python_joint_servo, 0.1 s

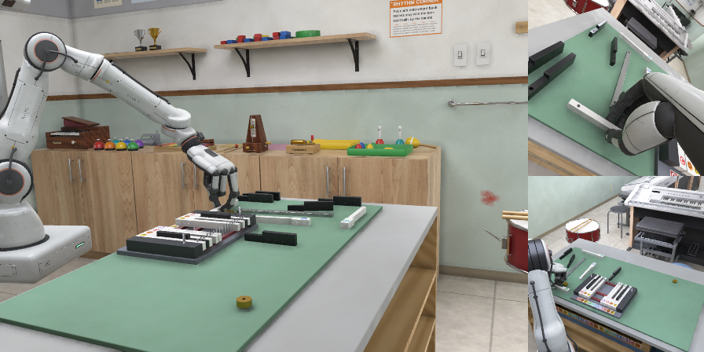R joints -39 15 112 -61 46 76, 571 288 34, 0 0 -100, 97 -25 0, 7, tips 21 53 176, 34 81 178, 8 81 178, -14 58 82, -31 58 74. Torso joints 385. Base. Camera 999 -1211 387, -19 97 -17, 98 18 -4
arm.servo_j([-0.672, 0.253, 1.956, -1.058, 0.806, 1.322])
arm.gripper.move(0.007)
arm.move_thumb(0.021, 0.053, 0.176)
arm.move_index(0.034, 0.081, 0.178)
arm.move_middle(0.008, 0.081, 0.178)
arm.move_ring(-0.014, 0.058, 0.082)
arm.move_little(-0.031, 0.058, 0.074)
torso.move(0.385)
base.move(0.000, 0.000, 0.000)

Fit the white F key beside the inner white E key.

arm.servo_j([-0.671, 0.242, 1.948, -1.045, 0.819, 1.296])
arm.gripper.move(0.000)
arm.move_thumb(0.023, 0.072, 0.170)
arm.move_index(0.032, 0.071, 0.174)
arm.move_middle(0.008, 0.073, 0.174)
arm.move_ring(-0.015, 0.059, 0.080)
arm.move_little(-0.030, 0.059, 0.072)
